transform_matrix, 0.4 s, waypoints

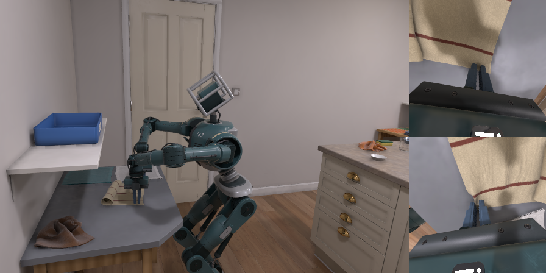R 399 -118 774, 1 1 -100, 98 -19 1, 8. L 450 108 779, 0 0 -100, -98 20 0, 8. Base. Camera 565 1397 1426, -32 -92 -24, -95 32 4
right matrix: 0.190 0.982 0.012 0.399 0.982 -0.190 0.013 -0.118 0.015 0.009 -1.000 0.774; gripper: 0.008
left matrix: -0.197 -0.980 0.003 0.450 -0.980 0.197 0.002 0.108 -0.003 -0.003 -1.000 0.779; gripper: 0.008
base: 0.000 0.000 0.000

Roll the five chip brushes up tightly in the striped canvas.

right matrix: 0.192 0.981 0.008 0.399 0.981 -0.192 0.012 -0.119 0.013 0.006 -1.000 0.772; gripper: 0.006
left matrix: -0.197 -0.980 0.002 0.454 -0.980 0.197 0.003 0.106 -0.003 -0.001 -1.000 0.779; gripper: 0.034
